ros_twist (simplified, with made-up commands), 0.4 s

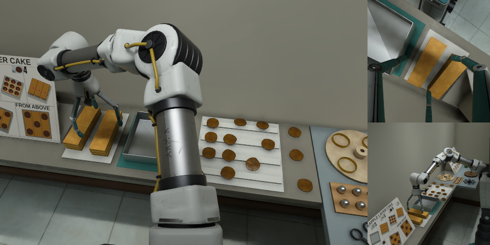R 584 162 890, 0 -1 -100, 5 100 -1, 137, tips 0 -75 200, 65 38 200, -65 38 200. Base. Camera 8 -210 1610, 64 9 -77, 11 -99 -2

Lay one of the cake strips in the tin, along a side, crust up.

twist: {linear: {x: 0.000, y: 0.000, z: -0.002}, angular: {x: 0.00, y: 0.00, z: 0.00}}
gripper: {position: 0.103}
thumb: {thumb_x: 0.000, thumb_y: 0.037, thumb_z: 0.000}
index: {index_x: -0.032, index_y: -0.020, index_z: 0.000}
middle: {middle_x: 0.032, middle_y: -0.017, middle_z: 0.000}
cmd_vel: {linear: {x: 0.000, y: 0.000}, angular: {z: 0.000}}
